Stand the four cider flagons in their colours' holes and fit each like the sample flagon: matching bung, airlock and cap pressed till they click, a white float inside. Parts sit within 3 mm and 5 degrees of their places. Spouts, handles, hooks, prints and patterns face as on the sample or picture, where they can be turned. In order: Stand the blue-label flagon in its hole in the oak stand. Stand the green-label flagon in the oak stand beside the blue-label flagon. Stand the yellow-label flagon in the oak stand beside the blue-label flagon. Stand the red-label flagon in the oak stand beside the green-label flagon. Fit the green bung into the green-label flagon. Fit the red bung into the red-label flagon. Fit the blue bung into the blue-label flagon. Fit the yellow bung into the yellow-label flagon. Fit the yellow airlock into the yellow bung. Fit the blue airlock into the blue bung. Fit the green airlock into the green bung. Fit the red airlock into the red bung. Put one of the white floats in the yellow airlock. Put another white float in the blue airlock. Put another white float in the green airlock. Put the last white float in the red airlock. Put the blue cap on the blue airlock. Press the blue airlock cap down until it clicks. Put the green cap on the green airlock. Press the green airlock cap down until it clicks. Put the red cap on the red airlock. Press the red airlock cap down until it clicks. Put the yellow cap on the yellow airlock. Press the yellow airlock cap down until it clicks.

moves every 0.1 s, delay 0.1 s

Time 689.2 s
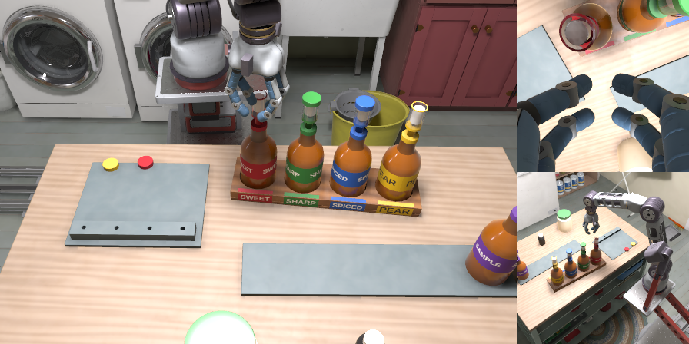C547 R497645427501600500592499460024t518480647i518520647m482519647r482480647e469562514

R458525507t500494500
R460529513
R462532517
R463534520
R463534522
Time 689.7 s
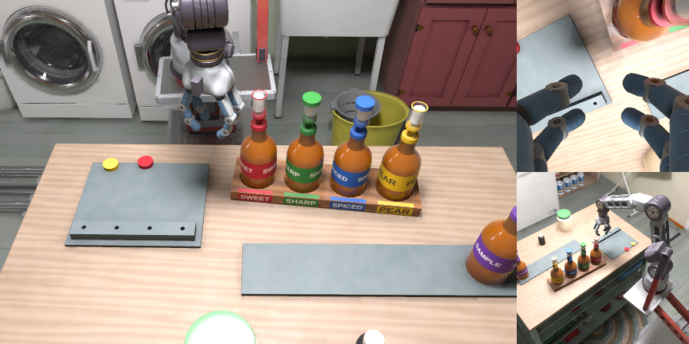C547 R476661433501600499592499460036t518474647i518526647m482526647r482474647e463561518

R463534522
R463534521
R463535521
R463535521
R463534522
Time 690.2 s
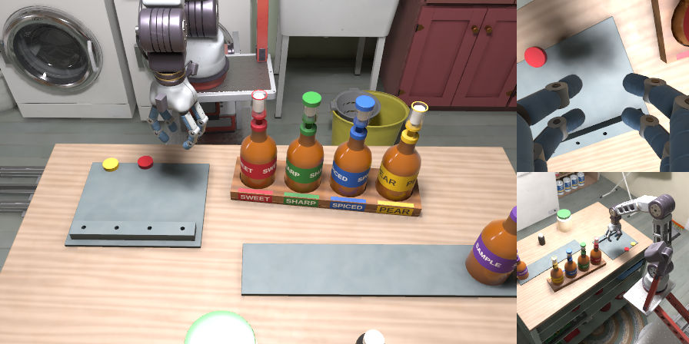C547 R456679444501600499592499460037t518474647i518526647m482526647r482474647e458560519

R463534522
R463534522
R463535521
R463535521
R469528517500501501500
